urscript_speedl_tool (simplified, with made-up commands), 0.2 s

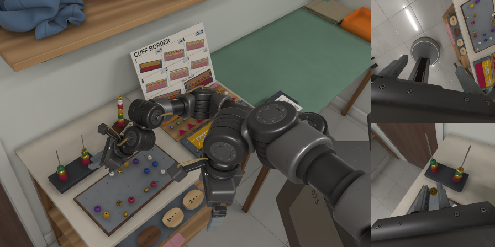R -193 910 645, -70 71 4, 6 0 100, 18. L 121 614 360, 0 100 0, -9 0 100, 110. Base. Camera 1060, 9 73 68, 99 -12 0

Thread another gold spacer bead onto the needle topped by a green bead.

right: speedl(in_tool([0.217, 0.017, 0.021, -0.07, -0.03, 0.06]), a=5)
right: rq_move(227)
left: speedl(in_tool([0.000, 0.000, 0.000, 0.00, 0.00, 0.00]), a=5)
left: rq_move(0)
set_base([0.000, 0.000, 0.00])
